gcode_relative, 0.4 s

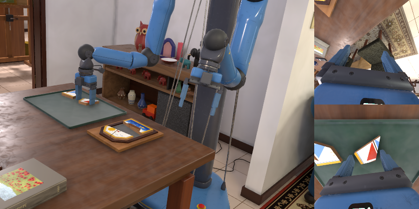R 411 -385 26, 0 0 -100, -4 100 0, 77. L 524 249 203, 34 3 -94, -48 87 -15, 94. Base. Camera 1420 685 558, -78 -52 -34, -58 81 10

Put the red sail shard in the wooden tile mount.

T1 G91 G1 X0.1 Y0.0 Z-0.4 A0.0 B0.0 C0.0 S51.6
